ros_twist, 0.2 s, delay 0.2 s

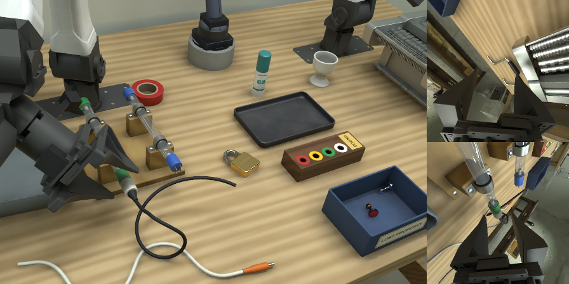R 340 -330 75, 50 62 -61, 1 70 71, 50. L 378 293 164, 47 -4 -88, -61 71 -36, 75. Camera 817 -494 595, -63 41 -66, 47 88 10

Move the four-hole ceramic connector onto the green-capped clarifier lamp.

right_twist: {linear: {x: -0.033, y: -0.043, z: 0.115}, angular: {x: -0.18, y: 0.01, z: 0.00}}
right_gripper: {position: 0.075}
left_twist: {linear: {x: 0.000, y: 0.000, z: 0.000}, angular: {x: 0.00, y: 0.00, z: 0.00}}
left_gripper: {position: 0.075}
